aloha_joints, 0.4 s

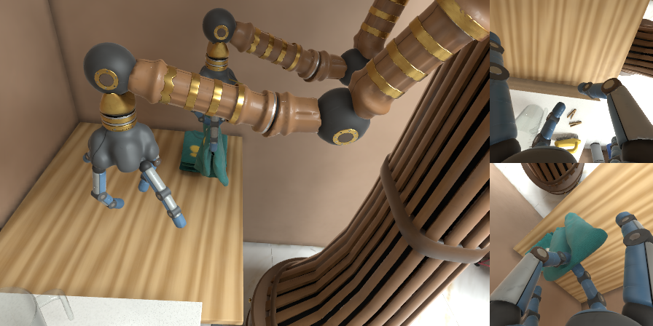R joints -5 3 -12 106 -2 -109 5, 538 -116 307, 2 -5 -100, 98 21 1, 4, tips 0 -13 174, 115 0 177, 1 10 172, -116 0 177. L joints -39 22 49 91 -17 -104 48, 653 225 313, 0 0 -100, -49 -87 0, 43, tips 0 31 179, 146 0 157, 0 -31 178, -146 0 157. Torso joints 762. Camera 415 692 827, 1 -77 -63, -99 -10 12
[-0.680, 0.376, 0.862, 1.581, -0.294, -1.820, 0.838, 0.22, 0.000, 0.031, 0.179, 0.146, 0.000, 0.157, 0.000, -0.031, 0.178, -0.146, 0.000, 0.157, -0.092, 0.055, -0.218, 1.848, -0.042, -1.896, 0.081, 0.02, 0.000, -0.013, 0.174, 0.115, 0.000, 0.177, 0.001, 0.010, 0.172, -0.116, 0.000, 0.177, 0.762]

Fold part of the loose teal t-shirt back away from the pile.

[-0.680, 0.376, 0.862, 1.581, -0.294, -1.820, 0.838, 0.22, 0.000, 0.031, 0.179, 0.145, 0.000, 0.158, 0.000, -0.030, 0.178, -0.145, 0.000, 0.158, -0.081, 0.057, -0.193, 1.845, -0.060, -1.896, 0.278, 0.00, 0.000, -0.009, 0.171, 0.116, 0.000, 0.177, 0.000, 0.004, 0.168, -0.116, 0.000, 0.177, 0.762]
